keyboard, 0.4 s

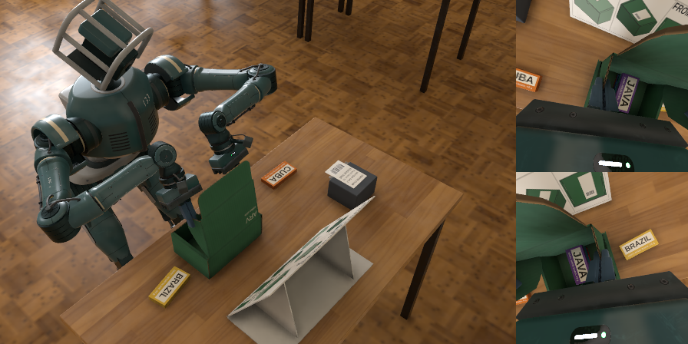R -175 1141 979, 34 87 -35, -74 2 -67, 2. L -44 1144 1122, 38 88 -29, -59 -2 -81, 2. Base. Camera 1331, 0 70 72, 100 0 0

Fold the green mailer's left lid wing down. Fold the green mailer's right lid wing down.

R> a25 f34 w20 k14 q1 l15 x1 L> a24 f33 w23 k13 e2 l15 x2
